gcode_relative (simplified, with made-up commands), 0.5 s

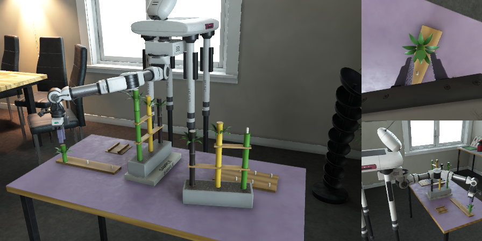R 879 -193 137, 0 0 -100, -81 -59 0, 35. Base. Camera 1880 989 761, -83 -43 -35, -45 89 -1

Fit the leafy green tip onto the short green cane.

G91 G1 X2.2 Y1.9 Z-31.8
